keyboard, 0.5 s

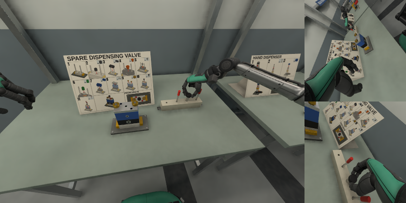R 211 358 436, 1 100 0, -75 0 66, 21, tips 15 27 124, 24 64 125, 6 62 125, -9 41 58, -21 40 53. L -396 227 204, -15 96 24, -87 -1 -49, 39, tips 16 -20 124, 24 -74 126, 6 -74 125, -10 -40 66, -22 -39 59. Base. Head -8 35. Camera 454, 2 69 72, 100 -2 0

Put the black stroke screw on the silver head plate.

R> a7 r72 s3 x14 ring 0 1 -1 little 0 1 -2 L> x1
